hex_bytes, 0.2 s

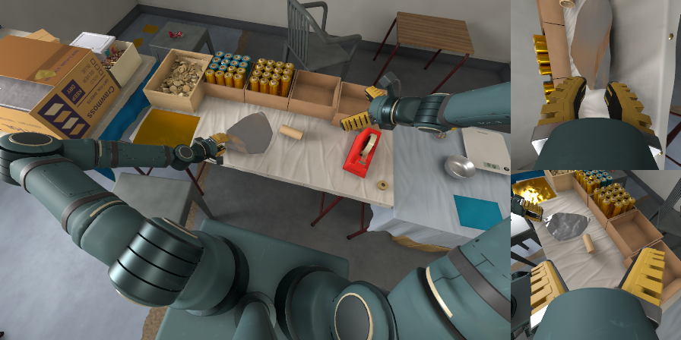R 285 459 443, -54 57 63, 64 -22 74, 87. L -129 697 486, 58 51 64, -34 86 -38, 30. Camera 743, 0 88 47, 100 0 0

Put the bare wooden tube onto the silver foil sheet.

8017FF80180180080000A6FF7BD6A874E7DB7FC97A
